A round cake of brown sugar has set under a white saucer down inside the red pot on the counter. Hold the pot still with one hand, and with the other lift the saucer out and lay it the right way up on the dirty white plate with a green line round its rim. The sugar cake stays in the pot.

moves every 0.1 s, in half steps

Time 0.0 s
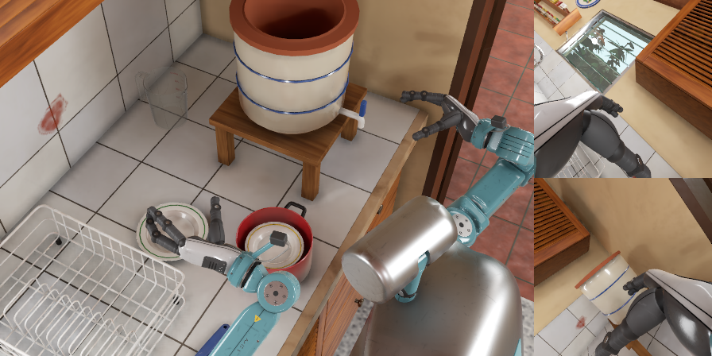C550 R579758508401510494494496600096t515488623i521606624m504606625e655812521 L464739432462493592590521539096t515512623i521394624m504394625e468794355

hold
R500498500
R501494498e512496489 L500502500
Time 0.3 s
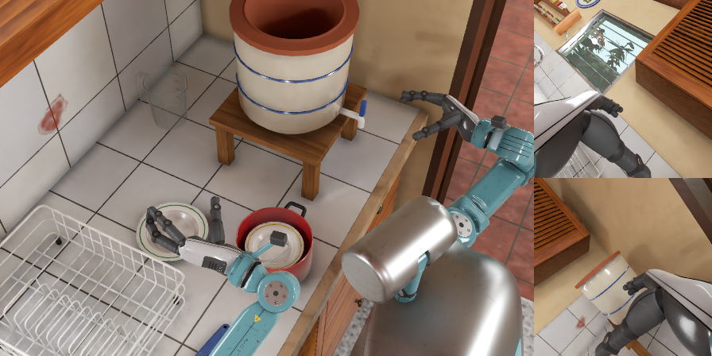C550 R579758508401510494494496600096t515488623i521606624m504606625e655812521 L464739432462493592590521539096t515512623i521394624m504394625e468794355

R501490498e526494476 Le502498494
R503486499e528490473 Le504496491
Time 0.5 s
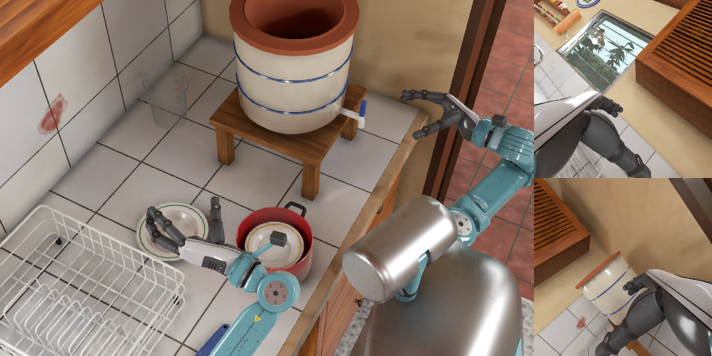C550 R579757508401510494494496600096t515488623i521606624m504606625e657811519 L464739432462493592590521539096t515512623i521394624m504394625e469794355

R503480499e524484478 Le505496489
R501476498e524476478 L497502501e506494487
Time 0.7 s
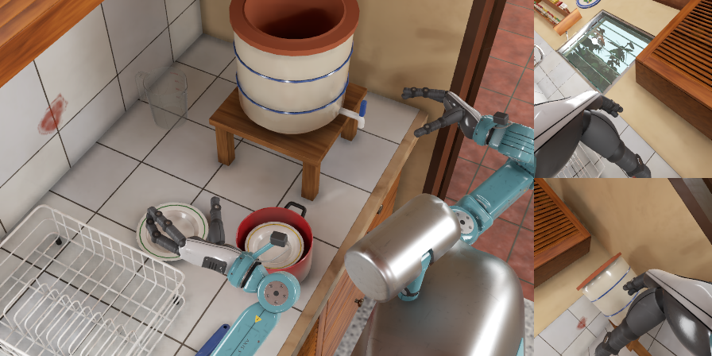C550 R579755508401510494494496600096t515488623i521606624m504606625e659809516 L464739431462493592590521539096t515512623i521394624m504394625e469794354

R501472498e523472480 Le508492484
R501468498e522466481 L499502502e509490482
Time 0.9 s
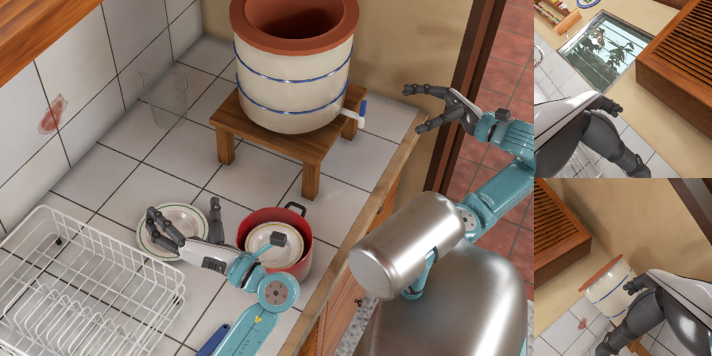C550 R579752507401510494494496600096t515488623i521606624m504606625e662806514 L463739431462493592590521539096t515512623i521394624m504394625e470793352

R500464500e522462481 Le512488482
R500462500e522458481 Le512490482
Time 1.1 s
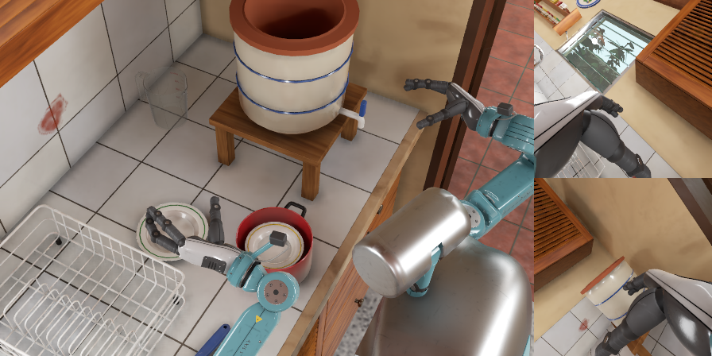C550 R579748507401510494494496600096t515488623i521606624m504606625e664802512 L463739432462493592590521539096t515512623i521394624m504394625e471791350

R500458500e521456483 Le512488482
R500456500e518454488 Le511490483
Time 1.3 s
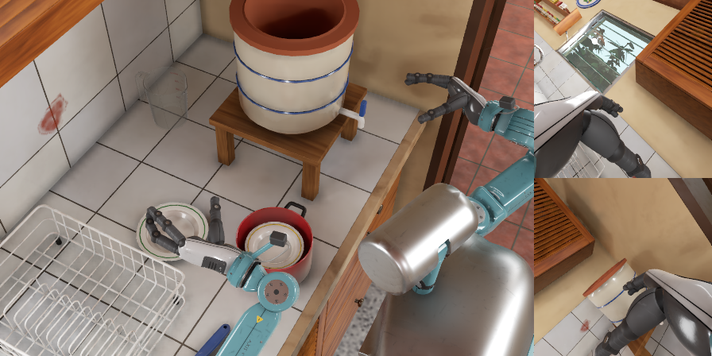C550 R579744507401510494494496600096t515488623i521606624m504606625e666797510 L463739432462493592590521539096t515512623i521394624m504394625e472790348

R500454500e515452488 L500502500e513490485
R500460500e515456488 Le514488483
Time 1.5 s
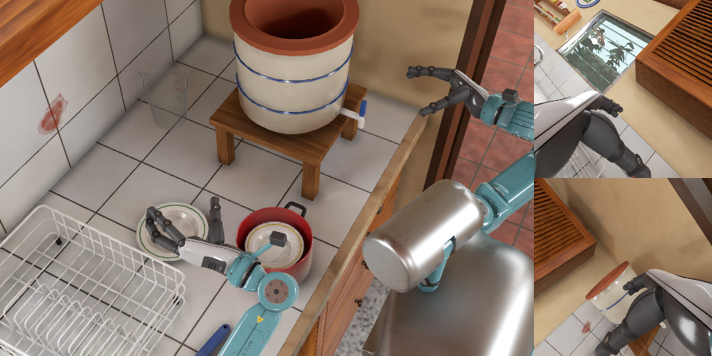C550 R579739508401510494494496600096t515488623i521606624m504606625e668792509 L463739432462493592590521539096t515512623i521394624m504394625e473789346

R500462500e517458490 Le514486483
R500462500e517458490 Le515484481
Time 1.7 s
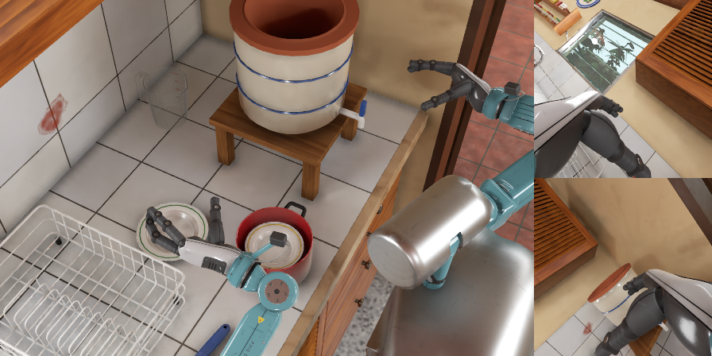C550 R579735507401510494494496600096t515488623i521606624m504606625e670787508 L463739432462493592590521539096t515512623i521394624m504394625e475788345

R500462500e515456488 Le515484481
R500464500e514458490 L500500500e514484483
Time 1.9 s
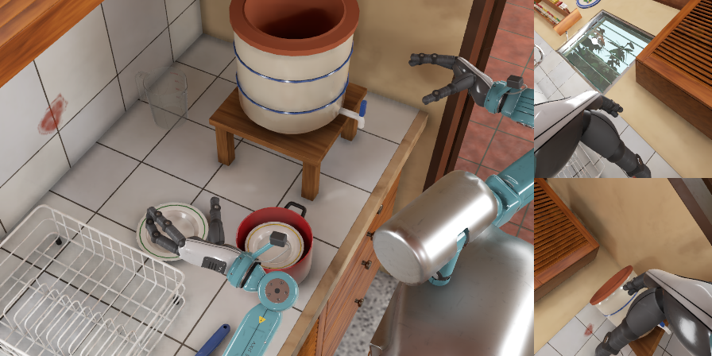C550 R579731507401510494494496600096t515488623i521606624m504606625e671782507 L463739432462493592590521539096t515512623i521394624m504394625e476786343

R499464502e514458490 Le516484484
R499462502e515454488 Le517482482
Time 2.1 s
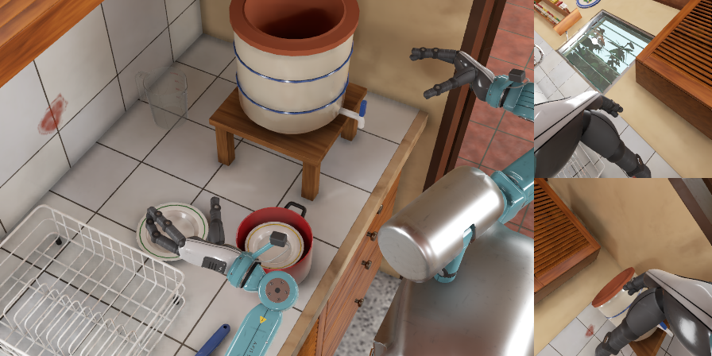C550 R579727508401510494494496600096t515488623i521606624m504606625e672778506 L463739432462493592590521539096t515512623i521394624m504394625e478784341

R500462500e516454487 Le517480482
R500464500e515456488 L501500498e516482484
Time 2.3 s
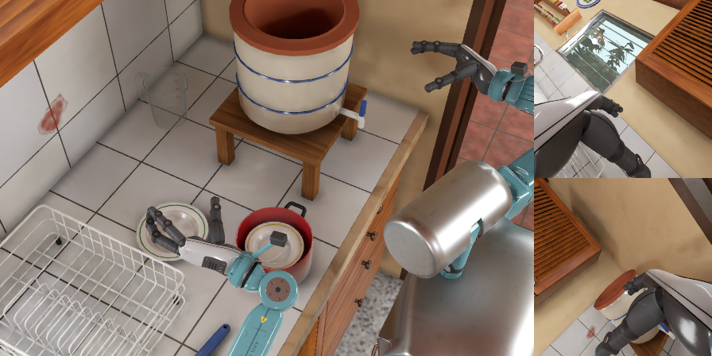C550 R579723508401510494494496600096t515488623i521606624m504606625e674773505 L463739432462493592590521539096t515512623i521394624m504394625e480782339

R497468501e515458488 Le516482484
R497472501e515462488 Le514482486
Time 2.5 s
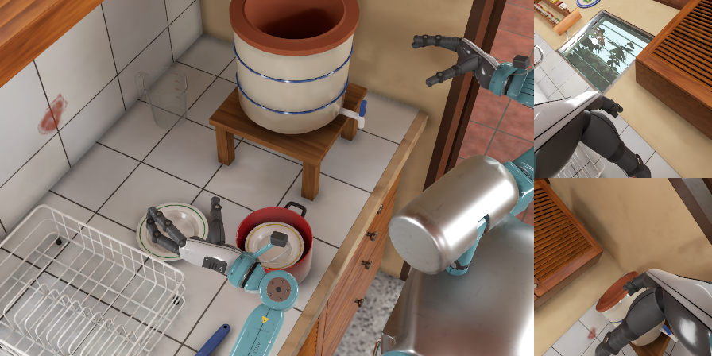C550 R579719508401510494494496600096t515488623i521606624m504606625e676768503 L464739432462493592590521539096t515512623i521394624m504394625e481780337

R500476500e512468489 Le512484489
R500480500e508474491 L500498500
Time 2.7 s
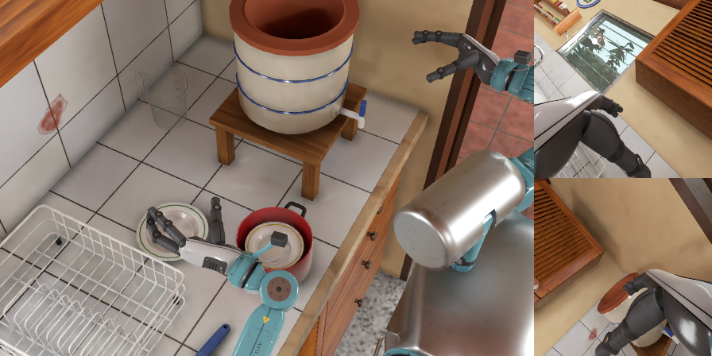C550 R579717508401510494494496600096t515488623i521606624m504606625e677764502 L464739431462493592590521539096t515512623i521394624m504394625e482779336

R499484502e507480493
R499490502e506486492
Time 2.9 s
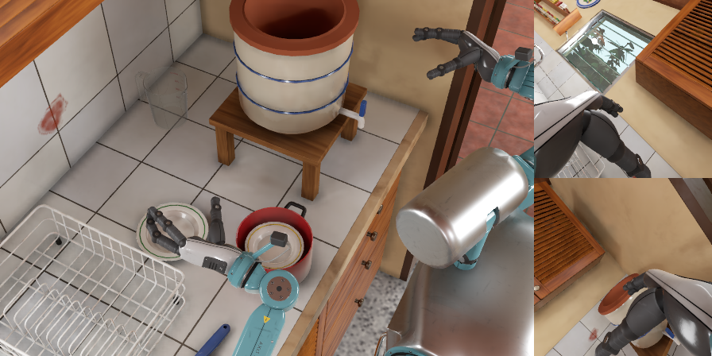C550 R579715508401510495494496600096t515488623i521606624m504606625e678762501 L464739432462493592590521539096t515512623i521394624m504394625e483778336

R500494500e506492492
Re503496495
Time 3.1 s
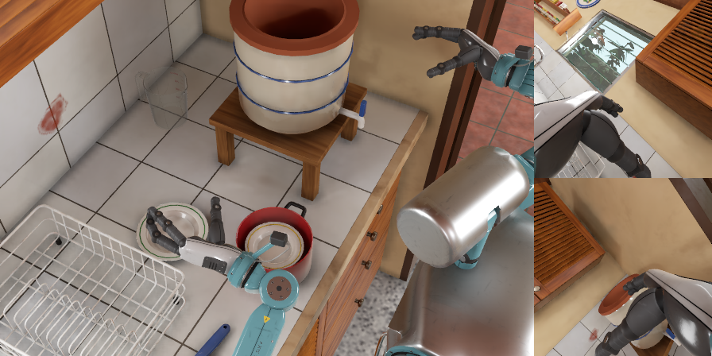C550 R579715508401510494494496600096t515488623i521606624m504606625e678761501 L464739431462493592590521539096t515512623i521394624m504394625e483778335

hold
hold
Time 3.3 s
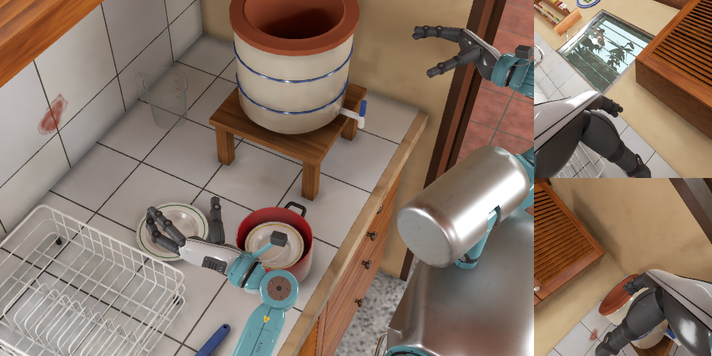C550 R578715508401510494494496600096t515488623i521606624m504606625e679761500 L463739432462493592590521539096t515512623i521394624m504394625e483777335

hold
R495504504504492498500 L504516501494506498500
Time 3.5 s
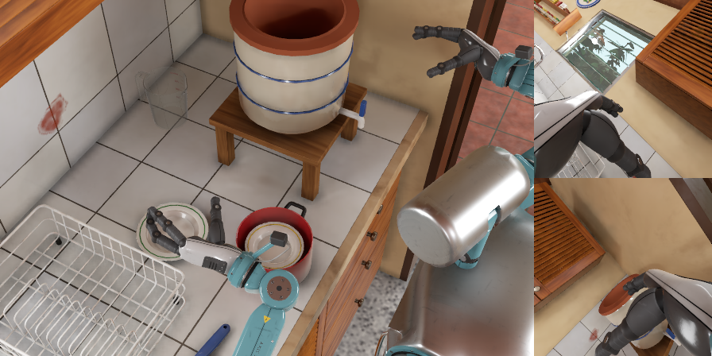C550 R579715508401510494494496600096t515488623i521606624m504606625e679761500 L464739432462493592590521539096t515512623i521394624m504394625e483777335

R492510509509484497500 L510536499485514497500
R488516514513476494500 L513554499476520496500
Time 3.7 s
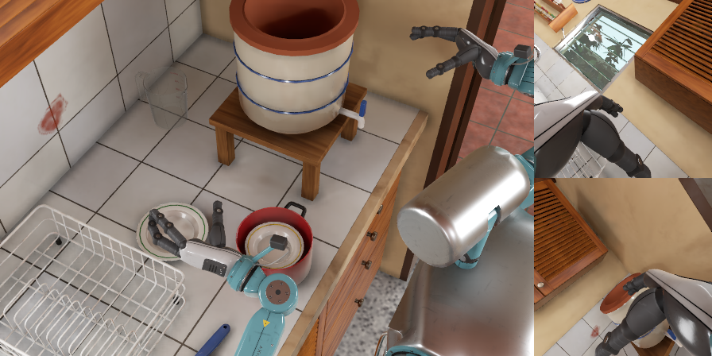C550 R578716509401512489488493599096t515488623i521606624m504606625e678764501 L465743432466498594591522534096t515512623i521394624m504394625e484778332

R486520514514470493500 L514562500473522497500
R483522515517466492500 L516568501472524495500
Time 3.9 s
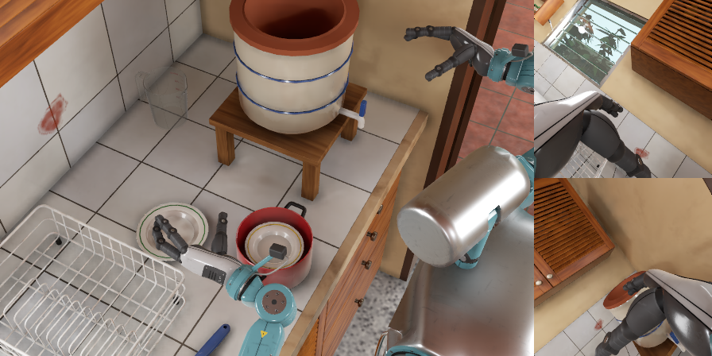C550 R576718510403515479478488597096t515488623i521606624m504606625e677768502 L466749432473507596594524524096t515512623i521394624m504394625e486778327

R484522516517466492500 L516570501470526494500e523488448
R484520516517468492500 L516570501468526493500e521482454
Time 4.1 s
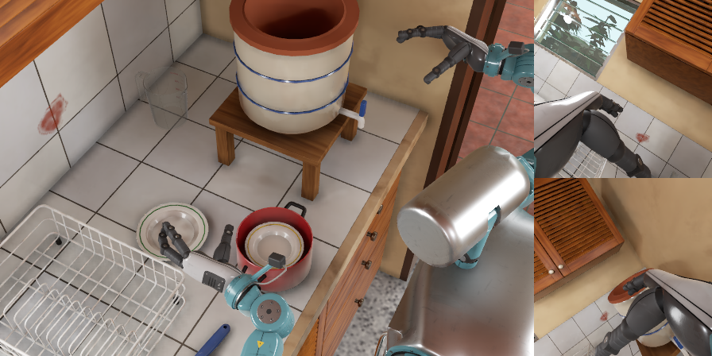C550 R575720511407519468465483592096t515488623i521606624m504606625e676771504 L468757432482518597596524513096t515512623i521394624m504394625e489778321

R483520515517468492500 L514568500470526494500e521484458
R483520515519466493500 L514568500470526494500
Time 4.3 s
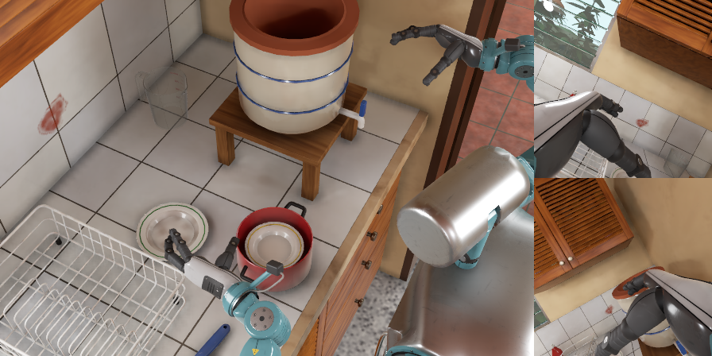C550 R573723512412524459454479586096t515488623i521606624m504606625e674773506 L470765432492529595597523501096t515512623i521394624m504394625e491776317

R483522515519466493500 L516568501470526494500
R481522514518468491500 L517568504470526494500
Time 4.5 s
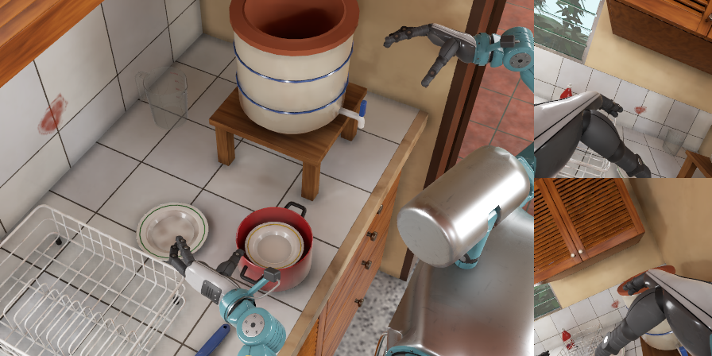C550 R572725513418529450443475578096t515488623i521606624m504606625e672774509 L472773432501539592597521490096t515512623i521394624m504394625e492775314

R481522514518468491500 L514568504470524494500
R479522513518466491500 L514568504470524494500
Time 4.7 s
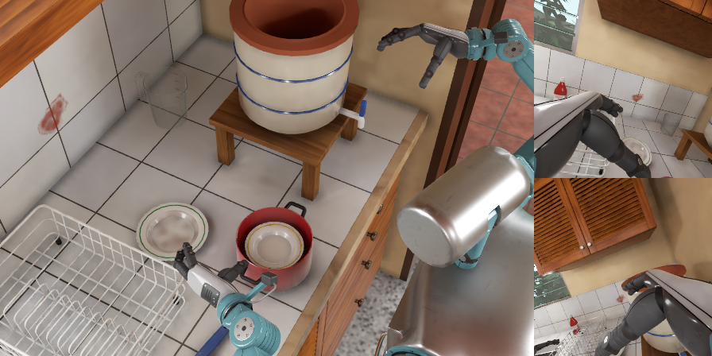C550 R570728514426535443433472569096t515488623i521606624m504606625e669773512 L474780432510549587596517479096t515512623i521394624m504394625e493774314

R478522512520466492500 L516572506468526493500
R471530504521470490500 L519578511470526494500
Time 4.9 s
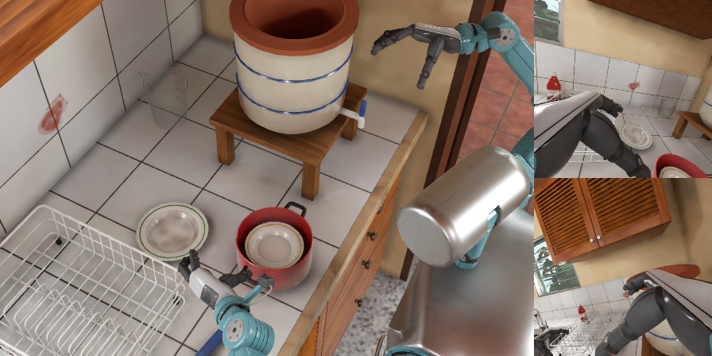C550 R568730515435542437424470558096t515488623i521606624m504606625e665772516 L476788433519558579594512469096t515512623i521394624m504394625e492774314

R465538495524474490500 L524584518472524495500e484502528
R453548483526476486500 L527588528474520495500e478510540
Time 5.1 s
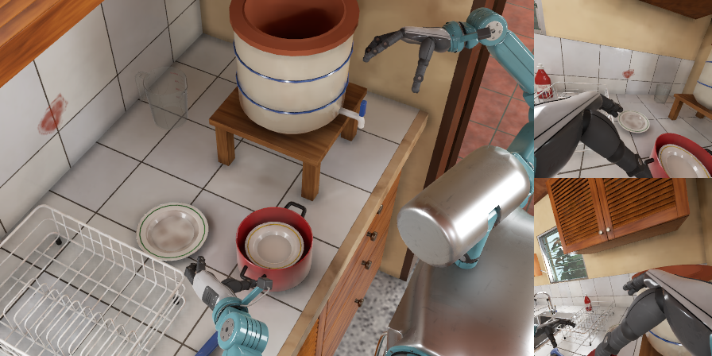C550 R565734515443549434418469548096t515488623i521606624m504606625e662770519 L479797434527565571591507459096t515512623i521394624m504394625e491774317

R445554470529480486500 L529586536481516497500e477522549
R436562459532488485500 L530580542487510498500
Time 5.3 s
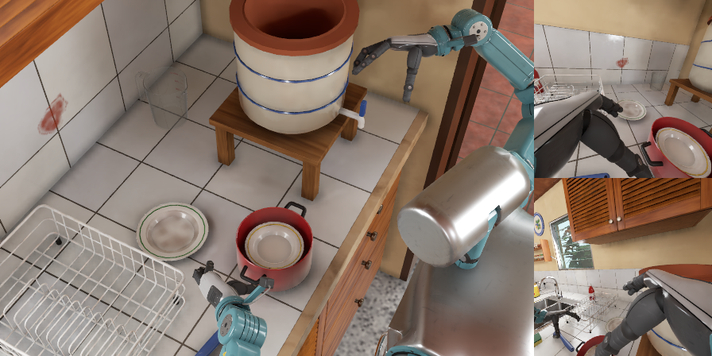C550 R559741512451559436413469538096t515488623i521606624m504606625e658768522 L482807438532570564588502453096t515512623i521394624m504394625e488777322

R432566450534492485500 L527566542493506500500
R431568444534496485500 L525554538496504499500
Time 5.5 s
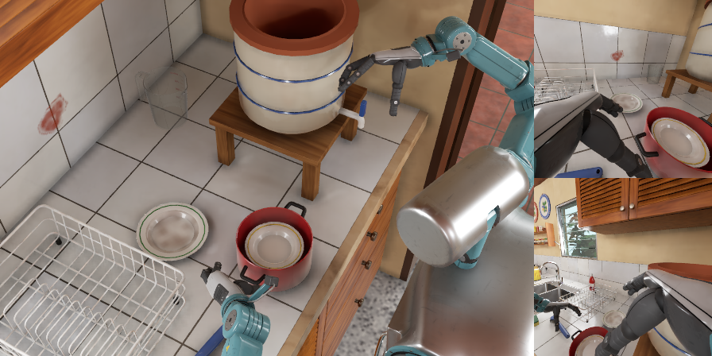C550 R552748508457569442410470531096t515488623i521606624m504606625e654765525 L485814442534572561587501451096t515512623i521394624m504394625e487781327

R431568442533498486500 L520546535
R431568442533498486500 L516536530
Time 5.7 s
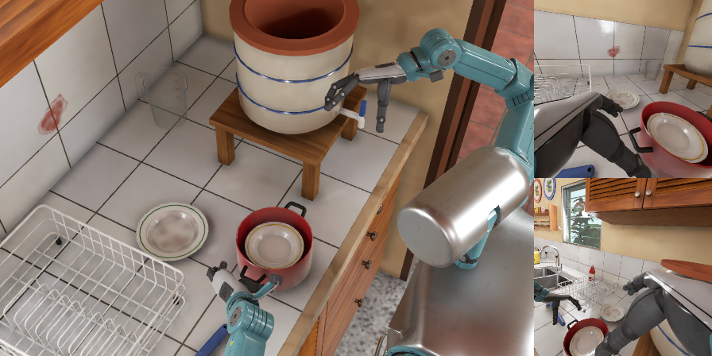C550 R545756502461578451408471527096t515488623i521606624m504606625e648763528 L488819446535572560587500450096t515512623i521394624m504394625e486784331

R431568442533498486500 L512526522
R431568442534498485500e407468527 L507516512
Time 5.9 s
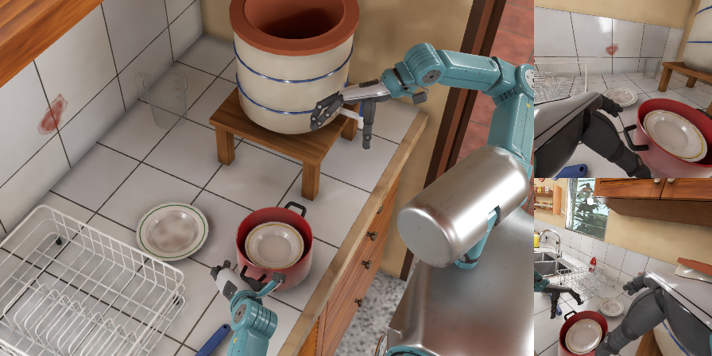C550 R538763496466585460406473522096t515488623i521606624m504606625e640760531 L489822448535572560587500450096t515512623i521394624m504394625e486787334

R431568442534498485500
R431568442533496486500
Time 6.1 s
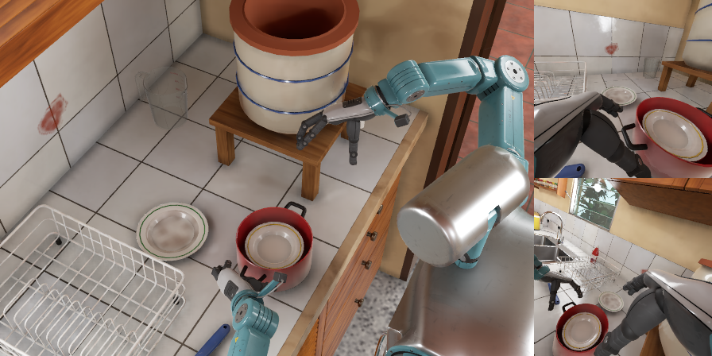C550 R531771491472591471405477518096t515488623i521606624m504606625e628757534 L489823449534572560587500450096t515512623i521394624m504394625e486787335

R431572444533496486500
R435578449531498487500
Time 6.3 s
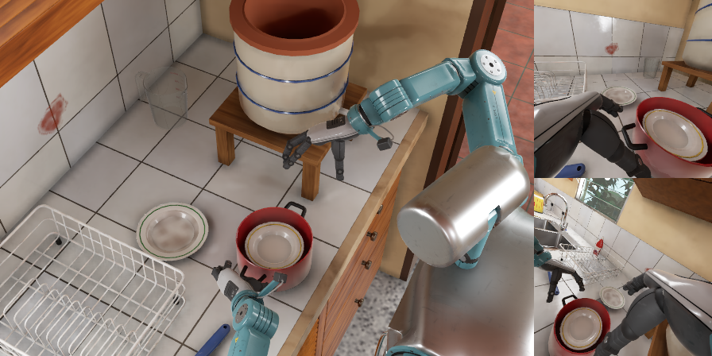C550 R524778485478596481403480514096t515488623i521606624m504606625e615754535 L489823449534572560587500450096t515512623i521394624m504394625e486787334

R440582453527498485500e379484484
R449586461520498485500
